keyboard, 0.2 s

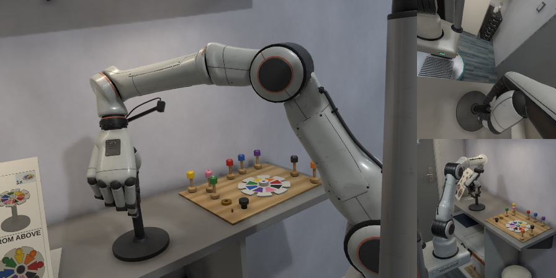R -217 355 774, -1 95 31, 4 31 -95, 9, tips 22 45 176, 22 88 178, 9 61 100, -14 57 89, -30 57 80. Base. Camera 469, -2 26 97, 100 10 0

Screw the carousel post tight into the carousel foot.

> x9 middle 0 0 -2 ring 0 1 -3 little 0 1 -1
